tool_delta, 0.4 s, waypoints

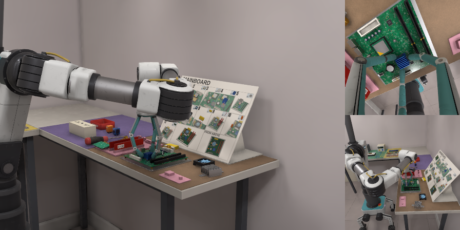R -84 480 1556, 0 100 0, -33 0 -94, 36, tips 0 -25 199, 21 12 199, -22 12 199. Base. Camera 510, 0 21 98, 100 0 0

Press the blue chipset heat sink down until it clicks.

R500500482500500500498t500503500i498499501m503500500 B500500500
